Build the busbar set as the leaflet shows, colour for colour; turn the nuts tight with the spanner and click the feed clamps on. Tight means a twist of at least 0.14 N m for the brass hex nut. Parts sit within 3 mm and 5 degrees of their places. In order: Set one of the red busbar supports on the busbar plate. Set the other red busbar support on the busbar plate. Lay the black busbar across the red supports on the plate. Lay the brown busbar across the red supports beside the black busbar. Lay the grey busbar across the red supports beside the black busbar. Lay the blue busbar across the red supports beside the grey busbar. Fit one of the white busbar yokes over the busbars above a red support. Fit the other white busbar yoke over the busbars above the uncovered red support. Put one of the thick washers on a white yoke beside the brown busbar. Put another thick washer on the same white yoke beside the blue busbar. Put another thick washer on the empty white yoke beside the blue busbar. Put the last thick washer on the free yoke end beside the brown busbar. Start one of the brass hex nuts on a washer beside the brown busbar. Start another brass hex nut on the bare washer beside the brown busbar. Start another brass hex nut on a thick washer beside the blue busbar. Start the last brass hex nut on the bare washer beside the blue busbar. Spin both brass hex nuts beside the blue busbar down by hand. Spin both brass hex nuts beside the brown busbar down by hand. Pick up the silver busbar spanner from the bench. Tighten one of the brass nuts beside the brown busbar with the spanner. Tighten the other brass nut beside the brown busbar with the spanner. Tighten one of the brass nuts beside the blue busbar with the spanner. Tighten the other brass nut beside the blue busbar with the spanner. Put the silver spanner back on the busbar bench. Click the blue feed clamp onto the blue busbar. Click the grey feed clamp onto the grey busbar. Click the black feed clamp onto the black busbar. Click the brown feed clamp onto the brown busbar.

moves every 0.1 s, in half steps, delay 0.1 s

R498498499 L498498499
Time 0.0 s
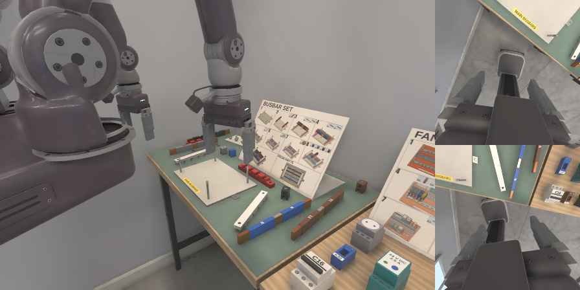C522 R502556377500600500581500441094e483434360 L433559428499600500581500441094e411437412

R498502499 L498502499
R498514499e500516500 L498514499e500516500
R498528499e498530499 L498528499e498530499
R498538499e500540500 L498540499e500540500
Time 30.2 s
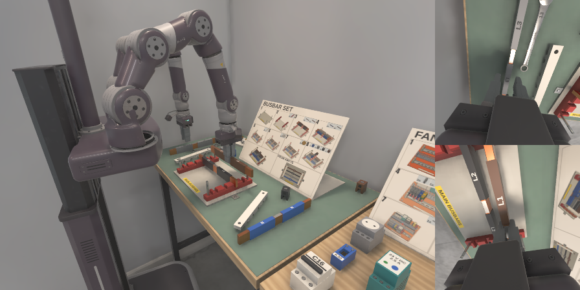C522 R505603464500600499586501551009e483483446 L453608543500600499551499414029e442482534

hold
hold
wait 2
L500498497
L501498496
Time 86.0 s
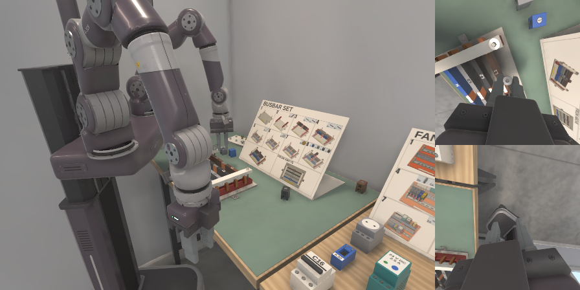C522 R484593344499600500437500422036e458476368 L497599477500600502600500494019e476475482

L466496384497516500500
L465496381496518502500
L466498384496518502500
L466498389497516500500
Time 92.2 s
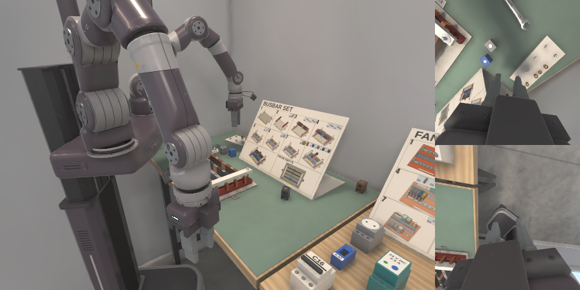C522 R484593344499600501437500422036e458476368 L520593540498600499535501594029e481483523

L517588559503478500500
L510574537504486498500
L505554521502492497500
L501528508
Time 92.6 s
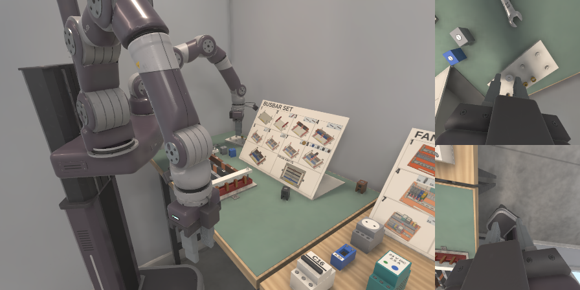C522 R484593344499600500437500422036e458476368 L523609550499600500521501598029e487497531

L499510502
hold
hold
hold
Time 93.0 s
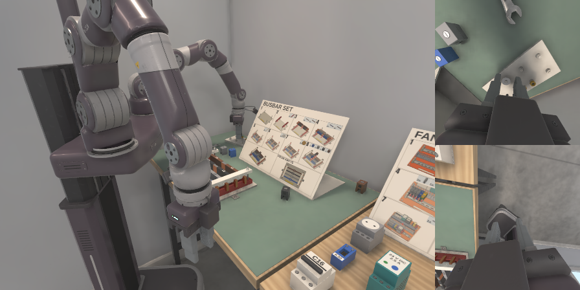C522 R484593344499600500437500422036e458476368 L524612551499600500520500598029e487499531

hold
L508502499
L518506496
L518508496500498500500
L514510498
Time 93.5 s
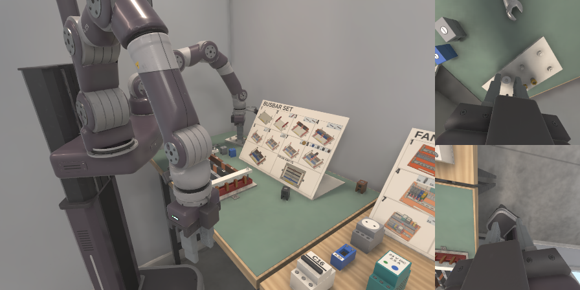C522 R484593344499600500437500422036e458476368 L527614551499600500519500598029e489501530

L506508499500500500500
L500504500
L497506500
L497512500
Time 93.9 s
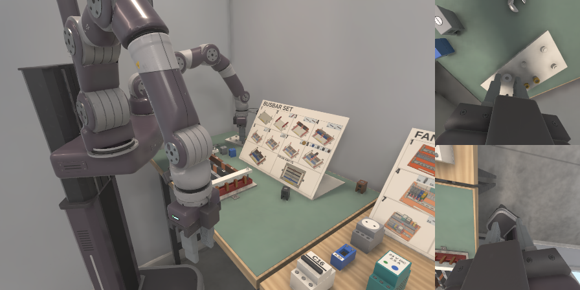C522 R484593344499600500437500422036e458476368 L528616550499600500519500598029e489503530

L498516499
L500514500
L497508500
hold
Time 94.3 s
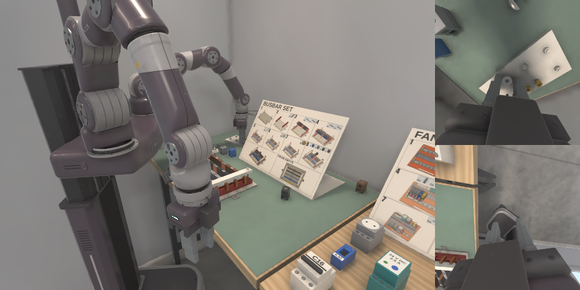C522 R484593344499600500437500422036e458476368 L528619550499600500520500598029e490506531

hold
L498498499500500500471
hold
hold
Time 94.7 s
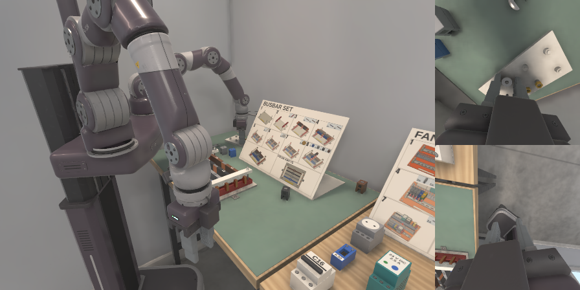C522 R484593344499600500437500422036e458476368 L528619550499600500519500598020e490506531

hold
L499496502
L497488500
L498474499
L495446489500502500500
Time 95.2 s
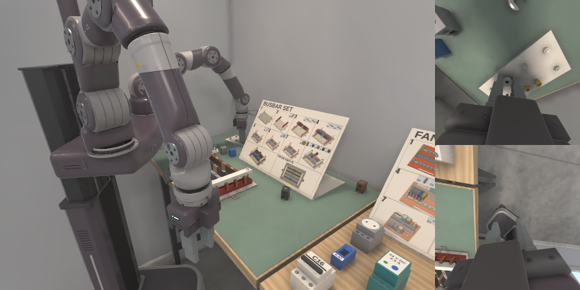C522 R484593344499600500437500422036e458476368 L528616550499600500519500598020e489504530

L495416479500506500500
L490400466500510500500
L486398451499514502500
L483416431499520502500
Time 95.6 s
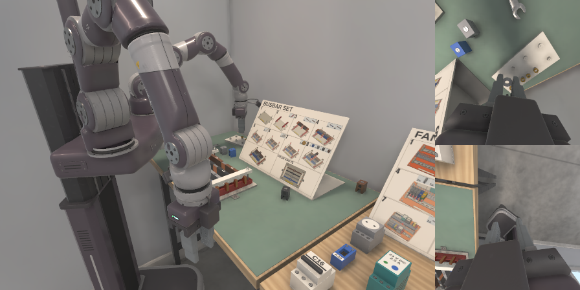C522 R484593344499600500437500422036e458476368 L526596543500600501527500596020e484486523

L480440414499524502500
L477466399499528502500
L475486388499532502500
L477500385499536502500
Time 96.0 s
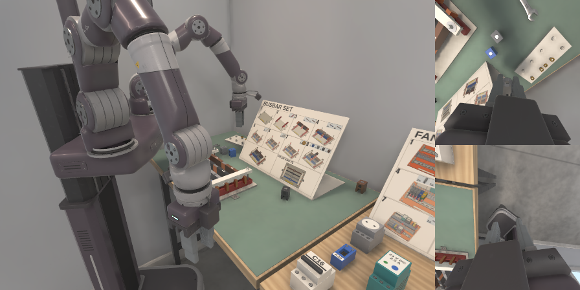C522 R484593344499600500437500422036e458476369 L521588519499600502549499587020e479476510

L479510386497536500500
L482516386497536500500
L484518385497538500500
L489520386497540500500
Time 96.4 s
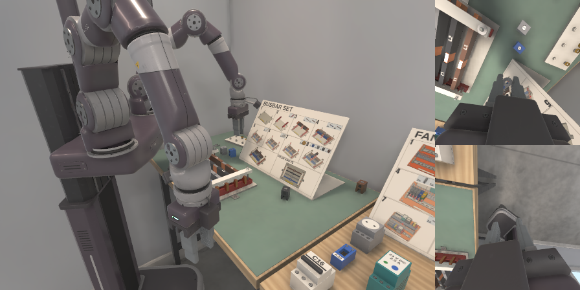C522 R484593344499600500437500422036e458476369 L518591497499600501569500572020e480475496

L494520385497540500500
L499520386497542500500
L503522386497544500500
L507522391497544500500
